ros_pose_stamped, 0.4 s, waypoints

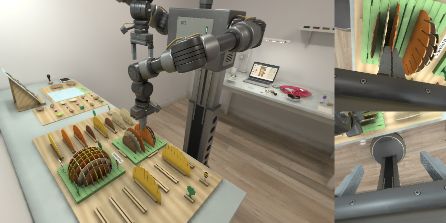R 368 -118 405, 0 0 -100, 0 -100 0, 110. L 468 2 111, 0 0 -100, 100 -1 0, 1. Base. Camera 913 555 613, -65 -58 -50, -69 72 5
right_pose: {position: {x: 0.3684, y: -0.1178, z: 0.4052}, orientation: {x: -1.000, y: 0.000, z: 0.001, w: 0.000}}
right_gripper: {position: 0.1100}
left_pose: {position: {x: 0.4680, y: 0.0022, z: 0.1113}, orientation: {x: 0.711, y: 0.703, z: -0.001, w: 0.001}}
left_gripper: {position: 0.0008}
base: {forward: 0.0000, left: 0.0000, turn_left: 0.000}

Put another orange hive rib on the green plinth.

right_pose: {position: {x: 0.3681, y: -0.1176, z: 0.4054}, orientation: {x: -1.000, y: 0.000, z: 0.001, w: 0.000}}
left_pose: {position: {x: 0.4681, y: 0.0020, z: 0.1112}, orientation: {x: 0.707, y: 0.707, z: -0.003, w: 0.000}}
left_gripper: {position: 0.0108}
base: {forward: -0.0006, left: 0.0000, turn_left: 0.001}
